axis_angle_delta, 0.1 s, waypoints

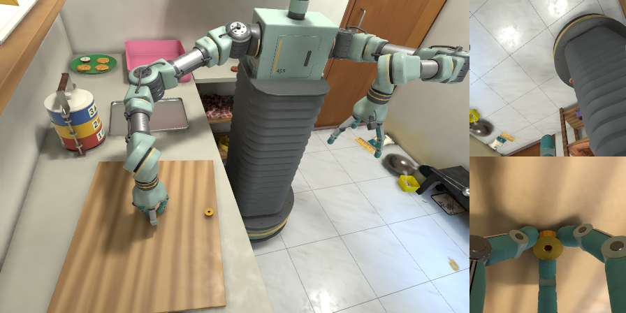R 506 -526 26, 0 0 -100, 39 92 0, 21, tips 0 -18 146, 16 9 146, -17 9 146. L 438 114 237, 0 0 -100, 0 -100 0, 142, tips 0 82 147, 71 -41 147, -71 -41 147. Base. Camera 987 -434 732, -70 20 -69, 18 98 10

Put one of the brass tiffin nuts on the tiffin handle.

right position: 0.0 -0.1 2.0; rotation: -0.33 -0.94 -0.09 0.2; gripper: 0.7; thumb: 0.0 1.4 -0.7; index: -1.8 -1.0 -0.9; middle: 1.8 -1.0 -1.0
left position: 0.0 0.0 0.0; rotation: -0.71 -0.69 0.10 0.1
base: 0.0 0.0 0.0
